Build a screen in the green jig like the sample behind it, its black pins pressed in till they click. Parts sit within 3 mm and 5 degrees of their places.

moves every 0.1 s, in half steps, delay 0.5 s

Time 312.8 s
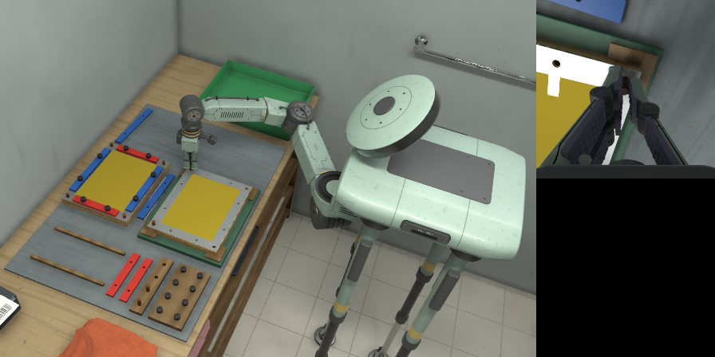C546 R464839594499600500509500600006e552795611

R500526500
R500528500
R502532501
R501532503
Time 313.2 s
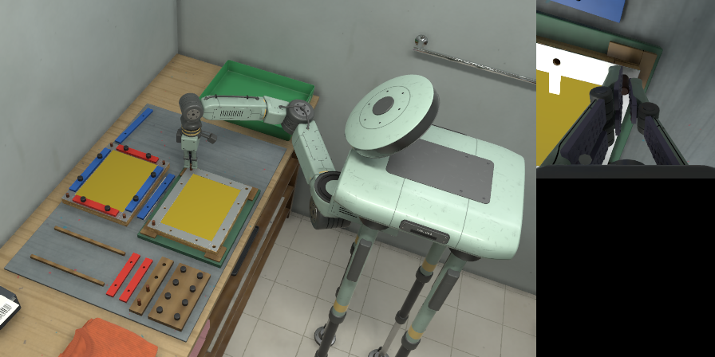C546 R464839594500600500509500600006e552794611

R500530504
R498530504
R497532501
hold
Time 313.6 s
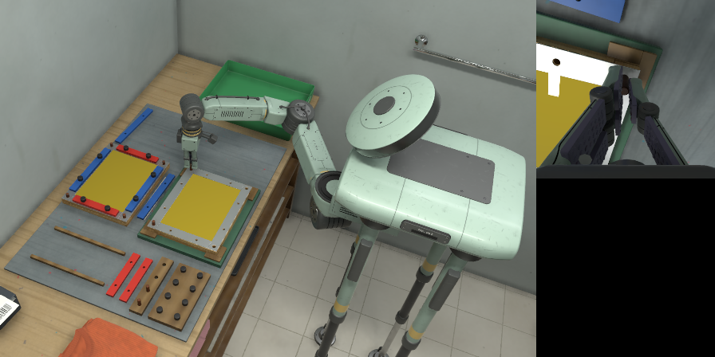C546 R464839594499600501509500600006e552794611

R498534499
hold
R500536500
hold
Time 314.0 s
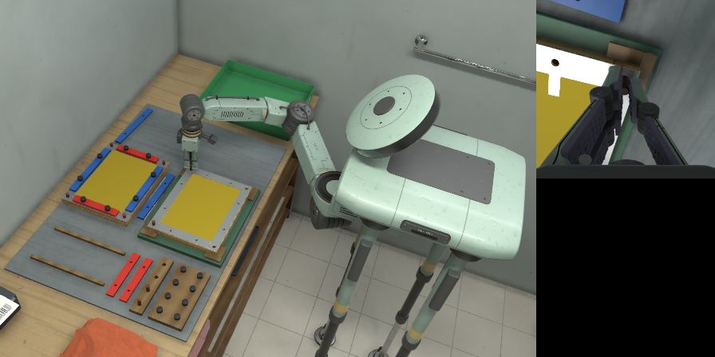C546 R464839594499600500509500600006e552795611

R499536502
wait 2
R500514500
R501496498
R501492498
hold
R501506498e504496500
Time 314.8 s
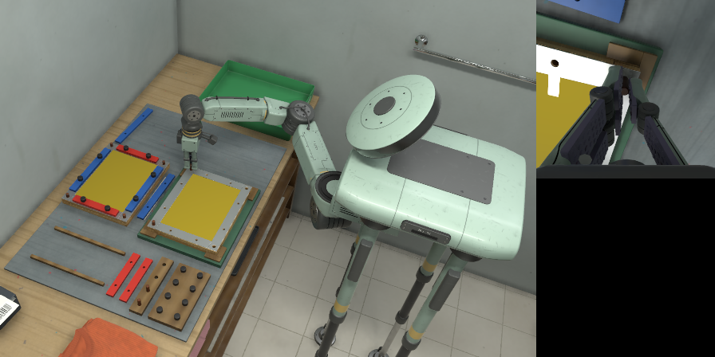C546 R464840594499600501509500600006e552795611

R500516500
R500522500
R500526500
R501530498
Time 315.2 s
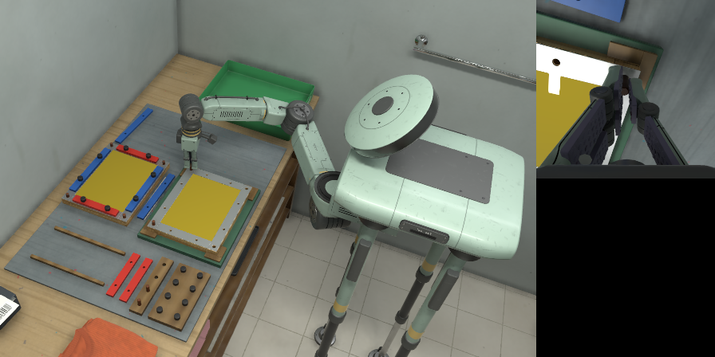C546 R465839594500600500509500600006e552795611

R503532499
R502534501
R501532503
R498532504
